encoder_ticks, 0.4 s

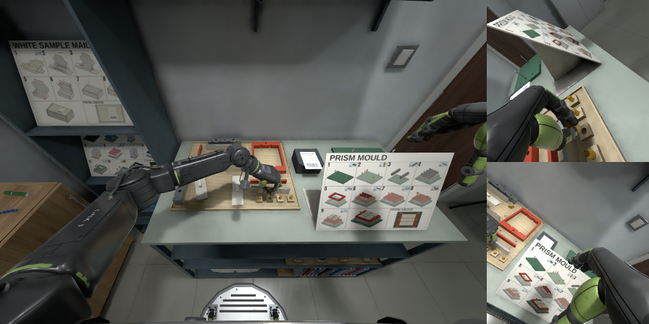R joints 125 92 -80 125 -85 97 -147, 331 -381 1210, 0 0 -100, 100 1 0, 96, tips 15 -12 123, 21 106 124, 4 106 125, -13 107 122, -28 104 102. L joints 66 12 -82 76 90 -50 -35, 471 -106 883, 0 -9 -100, -2 100 -9, 1, tips 16 -39 124, 24 -52 125, 7 -58 126, -9 -40 58, -21 -40 53. Torso joints 459. Base. Head 0 46. Camera 104 -4 1429, 70 0 -72, 0 -100 0
3476,3098,1139,3475,1083,3147,376,96,15,-12,123,21,106,124,4,106,125,-13,107,122,-28,104,102,2804,2190,1114,2910,3071,1479,1645,1,16,-39,124,24,-52,125,7,-58,126,-9,-40,58,-21,-40,53,459,0,0,2048,2048,2569

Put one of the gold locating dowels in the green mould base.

3477,3097,1140,3473,1083,3149,376,96,15,-12,123,21,106,124,4,106,125,-13,107,122,-28,104,102,2878,2361,1110,3147,2992,1482,1906,0,16,-54,118,23,-47,123,5,-48,121,-10,-42,56,-21,-41,51,458,0,0,2048,2047,2570
